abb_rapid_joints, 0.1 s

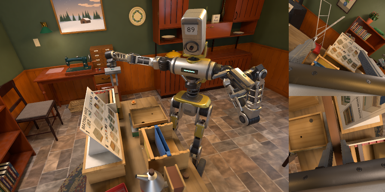R joints 74 89 -51 97 -73 93 -35, 397 -440 338, 27 29 -92, 73 -69 0, 20. L joints 31 35 30 138 -102 85 28, 395 254 488, 83 -56 -7, -49 -78 39, 110. Torso joints 468. Base. Camera 1110 312 826, -70 -49 -51, -55 83 -5
T_ROB_R: MoveAbsJ [73.8,88.9,-51.3,97.1,-73.4,93.4,-34.8], vmax, fine, tool0;
T_ROB_R: g_MoveTo 19.6;
T_ROB_L: MoveAbsJ [30.7,35.5,30.4,138.5,-101.7,84.9,28.2], vmax, fine, tool0;
T_ROB_L: g_MoveTo 110.0;
Set_torso [467.8];
Set_base [0.0,0.0,0.0];

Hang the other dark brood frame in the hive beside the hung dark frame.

T_ROB_R: MoveAbsJ [72.9,91.2,-50.9,89.4,-73.3,96.1,-43.7], vmax, fine, tool0;
T_ROB_R: g_MoveTo 0.0;
